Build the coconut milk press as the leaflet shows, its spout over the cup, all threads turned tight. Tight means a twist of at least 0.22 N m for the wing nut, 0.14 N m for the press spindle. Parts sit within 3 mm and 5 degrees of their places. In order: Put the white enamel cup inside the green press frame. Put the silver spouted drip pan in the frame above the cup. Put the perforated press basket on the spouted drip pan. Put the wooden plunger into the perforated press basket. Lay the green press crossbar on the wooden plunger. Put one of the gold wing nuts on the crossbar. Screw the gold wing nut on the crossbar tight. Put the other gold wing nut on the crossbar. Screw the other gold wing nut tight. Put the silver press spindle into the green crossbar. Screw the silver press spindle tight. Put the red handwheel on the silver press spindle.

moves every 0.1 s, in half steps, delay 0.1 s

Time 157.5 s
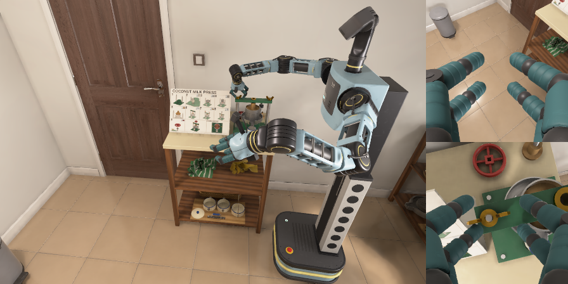C534 R539661630519584551594499466045t518469631i519531631m481531631r481474630e605609616 L500608398438556555567500575025t519520631i519479631m481479631r481520631e597613392

R544500544r500493501
R540500525r500495501
R526500514
hold
hold
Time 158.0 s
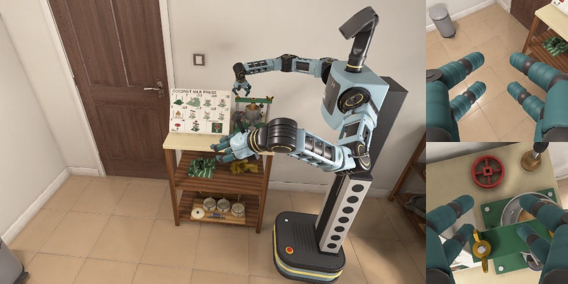C534 R545661636518584551594500467045t518469631i519531631m481531631r481465632e610609622 L501608398438556555567500575025t519520631i519479631m481479631r481520631e597613392

Rr500502500
Rr500503499
R503496500t500510500i500490500m500490500r500500499
R503490500t500505500i500491499m500491499r500510499
R500482500497498500500t500512497i500480495m500480495r500523495
R496474496492496503500t500516494i500472489m500472489r500535489
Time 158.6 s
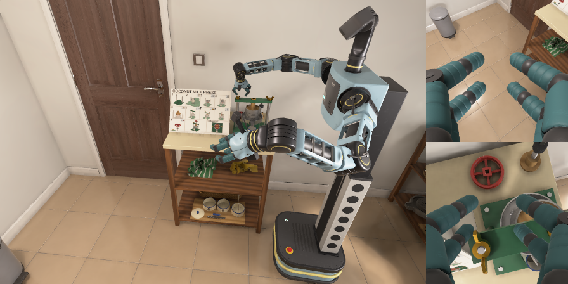C534 R545660636518584551594500467032t518475631i519524630m481524631r481466631e610609622 L501608398438556555567500575025t519520631i519479631m481479631r481520631e597613392

R491472492482492504500t500517493i500473487m500473487r500534487
R487474487468486507500t500517494i500478489m500477489r500528487
R484484485456480510500t500491505i500518508m500517508r500488506
R479494482445476513500
R477506483441476514500
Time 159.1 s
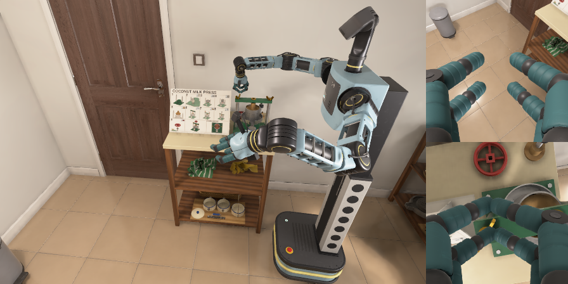C534 R542656633511593535597498475003t518487628i519506625m481507626r481489627e612607623 L501608398438556555567500575025t519520631i519479631m481479631r481520631e597613392

R477516483444476514500t500495502
R483522486455480512500
R490528490468486510500r500499500
R497528494480492506500t500502499i500497499m500497499r500503499
R500524497t500506498i500491497m500491497r500509497
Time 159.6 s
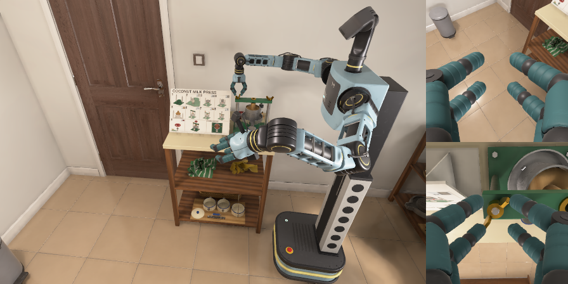C534 R537660629501600503599499490026t518479631i519521631m481520631r481479631e614609624 L501608398438556555567500575025t519520631i519479631m481479631r481520631e597613392

R501518499
Ri500492498
Rt500502500i500493499m500496500r500508499
Rt500503500i500494499m500496499r500507499
Rt500504499i500493498m500495498r500507498
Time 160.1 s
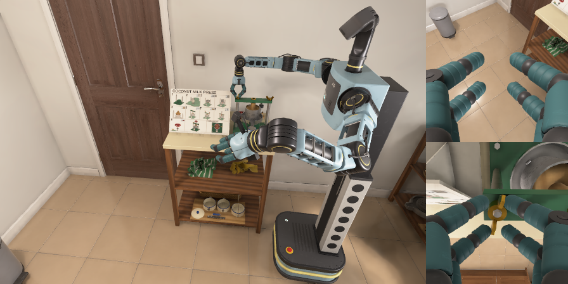C534 R537663629500600500600500491013t518485629i519514629m481511629r481487629e614610624 L500608398438556555567499575025t519520631i519479631m481479631r481520631e597613393

R504500501t500497502i500505503m500507503r500493503
Rt500495502i500508503r500490503
Ri500509503r500489503
Rt500504501i500497501m500497501r500502501
Rt500505500m500495500r500505500
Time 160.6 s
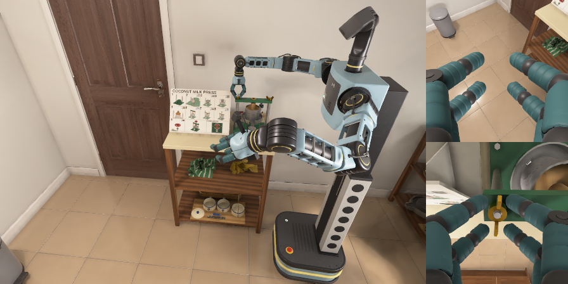C534 R537663629500600501600500491020t518482631i519519632m481517631r481481631e614610624 L501608398438556555567500575025t519520631i519479631m481479631r481520631e597613393

Rt500505500
Rt500506500i500493500m500495500r500506500
Rt500505500i500494500m500495500r500506500
Rt500506500i500494500m500495500
Rt500505500i500499499m500495500r500506500
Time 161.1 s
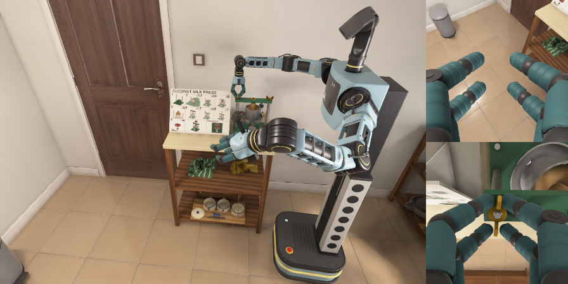C534 R537663629500600501600500491003t518491631i519511632m481509631r481489631e614610624 L501608398438556555567500575025t519520631i519479631m481479631r481520631e597613393

Rt500504498i500491496m500494497r500508497
Rt500512493i500478488m500481489r500520489
Rt500519488i500467479m500471480r500530480
R503498500499512501500t500520487i500465477m500469478r500531478
R503498500499536501500i500466477
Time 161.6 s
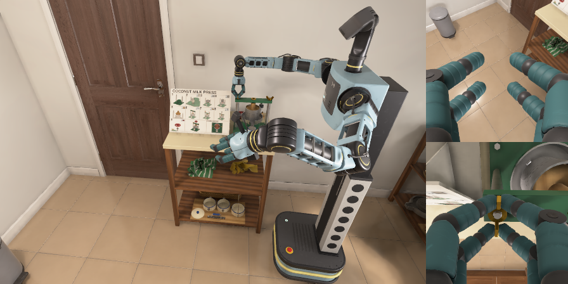C534 R537663629500600500600500491000t518495630i519509631m481507630r481492631e614610624 L501608398438556555567500575025t519520631i519479631m481479631r481520631e597613393

R503498500500568500500t500519488r500530479
R503496500500600500500i500468478
R503496500500622500500
R503496500500634500500
R503496500500638500500
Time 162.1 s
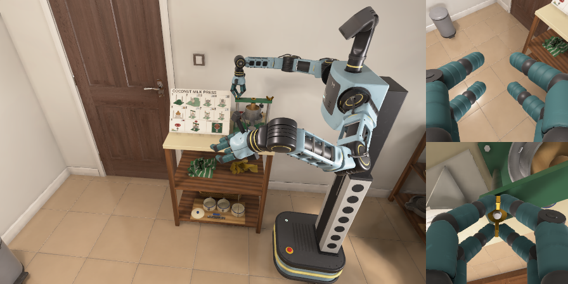C534 R537663629500600500577500436000t518494630i519508631m481507630r481492631e614611624 L501608398438556555567500575025t519520631i519479631m481479631r481520631e597613393

R503496500500640500500
R503496500500628500500
R503496500500608500500
R501496501500584500500
R501496501500568500500i500470479r500529480
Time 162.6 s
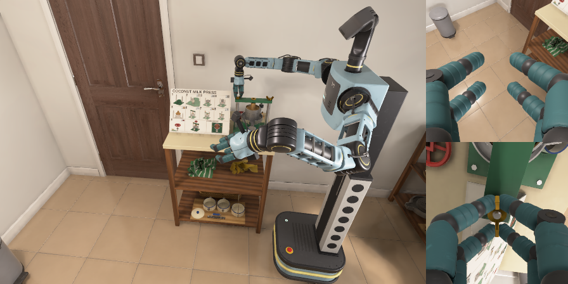C534 R537663629500600500498500400000t518493630i519507631m481507631r481493630e614612623 L501608398438556555567500575025t519520631i519479631m481479631r481520631e597613392

R501496501500548500500i500471480r500528481
R501496501501530501500
Ri500472481m500467477r500526482
hold
hold
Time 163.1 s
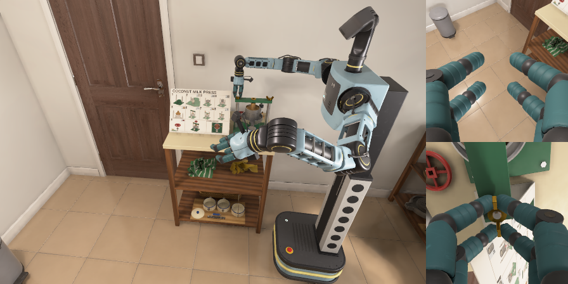C534 R537663629500600500473500404000t518491631i519505630m481509631r481495630e614612624 L501608398438556555567500575025t519520631i519479631m481479631r481520631e597613393

R501496501500502500500
Rt501517491i500479487m500473484r500520488
Rt500506498i500493497m500490496r500507497
Rt500499500i500501500m500501500r500499500
Rt500497500i500503500m500503500r500497500
Rt500495500i500505500m500505500r500495500
Rt500491500i500512500m500508499r500488500
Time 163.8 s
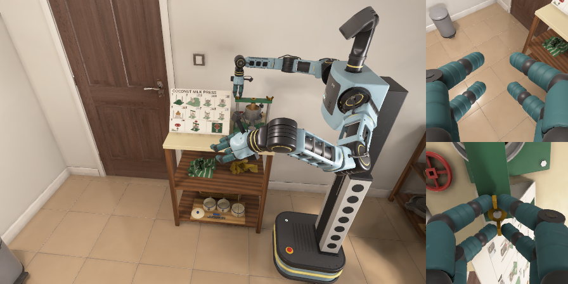C534 R537663629500600500472500404005t518488631i519509631m481513632r481492630e614612623 L501608398438556555567500575025t519520631i519479631m481479631r481520631e597613393

R503500500m500508499r500490500
Rt501496500i500507500m500504500r500492501
Ri500503500
hold
Rt500498500i500503500m500502500r500497500
R503494500
R503488500
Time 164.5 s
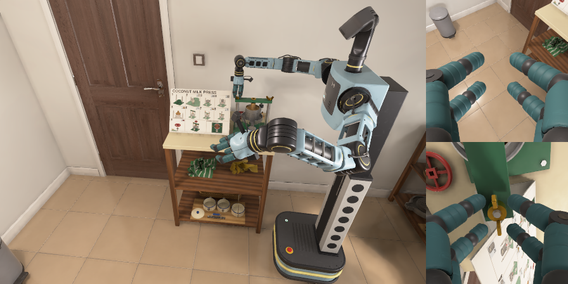C534 R537663629500600500472500404023t519480631i519519631m481520631r481481631e614612623 L501608398438556555567500575025t519520631i519479631m481479631r481520631e597613393

R503474500
R503462500
R503452500
R503446500
R504452501
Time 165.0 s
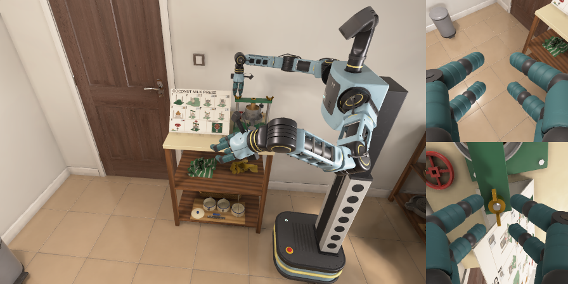C534 R537656629500600500472500404026t519479631i519521631m481521631r481479631e613609624 L501608398438556555567500575025t519520631i519479631m481479631r481520631e597613392

R503462503
R504478501
hold
R503496500
hold
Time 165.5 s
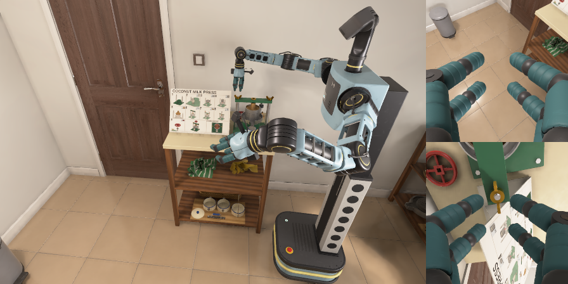C534 R537650629500600500472500404026t519479631i519521631m481521631r481479631e613607623 L501608398438556555567500575025t519520631i519479631m481479631r481520631e597613393

hold
hold
Re493516493
Re489530489
Re483542483
R503500500e482546479
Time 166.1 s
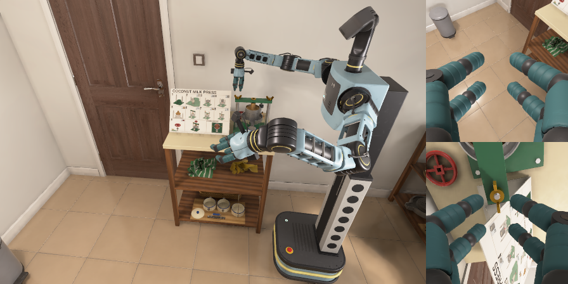C534 R537650629500600500472500404026t519479631i519521631m481521631r481479631e612611622 L501608398438556555567500575025t519520631i519479631m481479631r481520631e597613392

Re481546476
Re481546473
Re483538475
hold
hold
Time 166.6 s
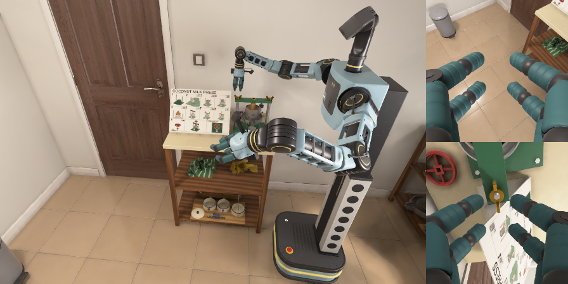C534 R537650629500600500472500404026t519479631i519521631m481521631r481479631e609620618 L501608398438556555567500575025t519520631i519479631m481479631r481520631e597613392

hold
hold
R506500503t500499500i500501500m500501500r500499500
R514502508500502500500t500488500i500512500m500512500r500488500
R528506520500504500500e523498520
R553512535500508500500e553492541
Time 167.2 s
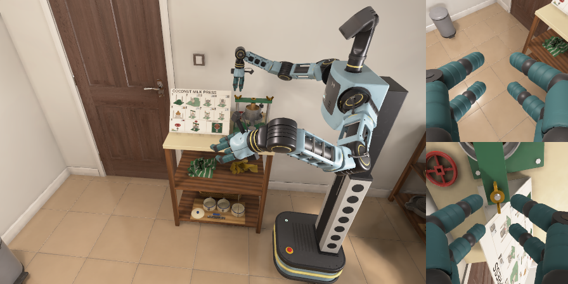C534 R538651629500600500471500404036t519473631i519526631m481526631r481475631e611620619 L501608398438556555567499575025t519520631i519479631m481479631r481520631e597613392

R575520552500510500500e580484556
R598534566500516500500e601488560
R609544574497520500500
R609560577497522500500
R604574577499524499500
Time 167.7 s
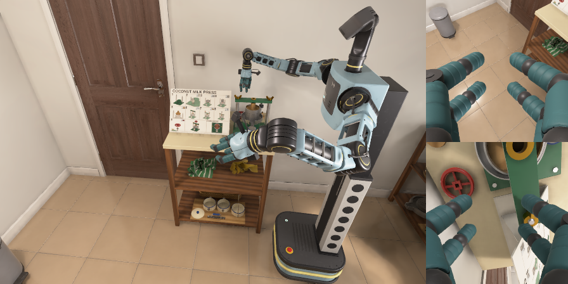C534 R554657641500600501462500408049t519467631i519533631m481533631r481467631e631618631 L501608398438556555567499574025t519520631i519479631m481479631r481520631e597613393

R595586577499526499500
R590594577500528500500
R590594580500528500500
R591590582500526500500
R588578579500522500500
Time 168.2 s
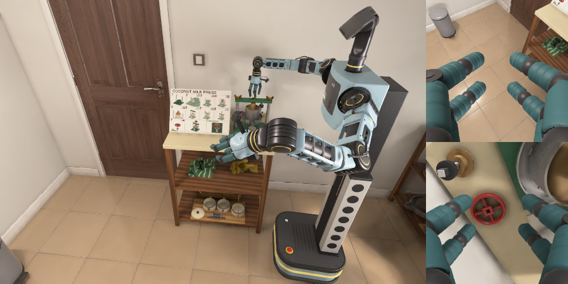C534 R573676657500600500445500417050t519467631i519533631m481533631r481467631e647616634 L501608398439556555567499574025t519520631i519479631m481479631r481520631e597613393

R581566572500520500500
R563550556500514500500
R545534539501510499500
R526518522503506500500
hold
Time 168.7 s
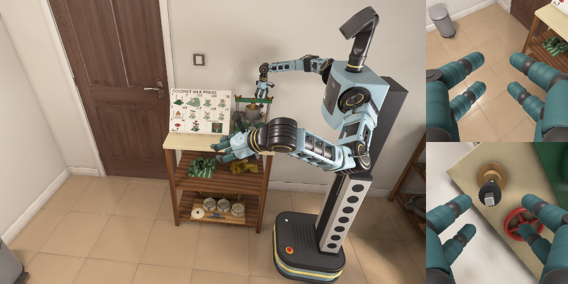C534 R586688670500600499436500424050t519467631i519533631m481533631r481467631e652614635 L501608398438556555567500575025t519520631i519479631m481479631r481520631e597613393

hold
R504500499500500500500
hold
hold
R501504499
R501512499
